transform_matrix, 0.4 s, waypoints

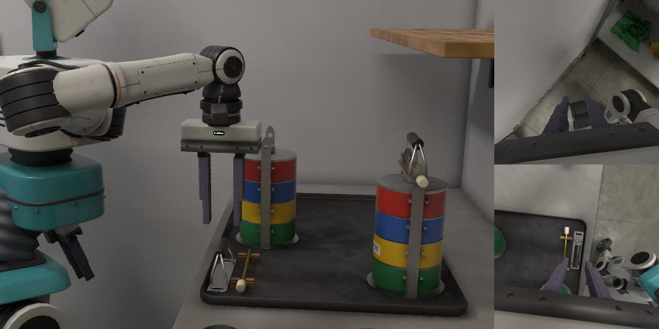R 125 -497 931, 2 1 -100, -61 79 0, 42. L 211 158 589, 29 -22 -93, -6 -98 21, 40. Base. Camera -541 -1242 1265, 68 70 -24, 72 -70 0
right matrix: -0.789 -0.615 0.017 0.125 -0.615 0.789 0.013 -0.497 -0.021 0.000 -1.000 0.931; gripper: 0.042
left matrix: 0.955 -0.061 0.291 0.211 0.003 -0.977 -0.215 0.158 0.297 0.207 -0.932 0.589; gripper: 0.040
base: 0.000 0.000 0.000

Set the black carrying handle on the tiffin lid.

right matrix: -0.769 -0.640 0.000 0.118 -0.640 0.769 -0.009 -0.504 0.006 -0.007 -1.000 0.875
left matrix: 0.955 -0.061 0.291 0.211 0.004 -0.976 -0.216 0.158 0.297 0.207 -0.932 0.589
